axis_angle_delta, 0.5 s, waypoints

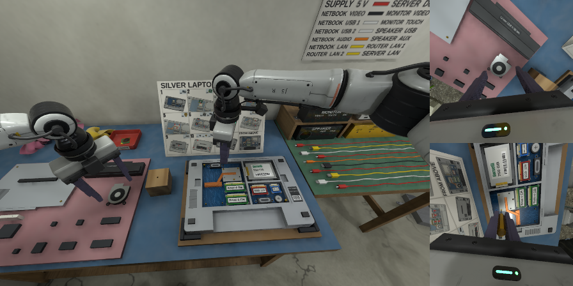R 492 -34 926, 0 -1 -100, -97 24 0, 17. L 403 318 890, 0 0 -100, 75 -67 0, 82. Base. Head 0 45. Camera 150 0 1336, 71 0 -71, 0 -100 0

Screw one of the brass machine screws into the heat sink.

right position: -0.1 0.1 -0.6; rotation: 0.00 -0.01 -1.00 68.3; gripper: 0.0
left position: 0.1 0.0 -0.1; rotation: -0.24 0.97 0.10 0.1
base: 0.0 0.0 0.0
